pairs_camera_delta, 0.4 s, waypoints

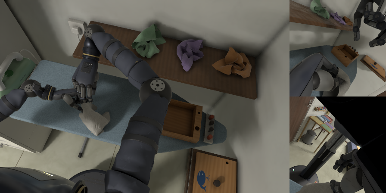R -203 -3 736, -13 71 70, -19 67 -72, 26, tips 15 26 124, 23 67 126, 7 67 125, -10 41 65, -22 39 59. L -259 55 832, 61 78 11, -70 60 -38, 0, tips 13 -42 124, 23 -50 126, 4 -47 125, -10 -42 56, -22 -41 51. Base. Camera 1833, 7 -47 -88

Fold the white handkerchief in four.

R: position x=+8 y=-1 z=-7 rotation rx=+0.1 ry=+2.2 rz=+2.8 grip=-1 thumb thumb_x=+0 thumb_y=+0 thumb_z=+0 index index_x=+0 index_y=+0 index_z=+0 middle middle_x=+0 middle_y=+0 middle_z=+0 ring ring_x=+0 ring_y=+0 ring_z=+1 little little_x=+0 little_y=+0 little_z=+0 | L: position x=-6 y=-3 z=-2 rotation rx=+0.8 ry=-0.9 rz=+0.0 grip=+1 thumb thumb_x=+5 thumb_y=-24 thumb_z=-11 index index_x=-3 index_y=+13 index_z=-6 middle middle_x=+1 middle_y=+10 middle_z=-6 ring ring_x=+0 ring_y=+0 ring_z=+0 little little_x=+0 little_y=+0 little_z=+0 | base forward=+0 left=+0 turn_left=+0.0
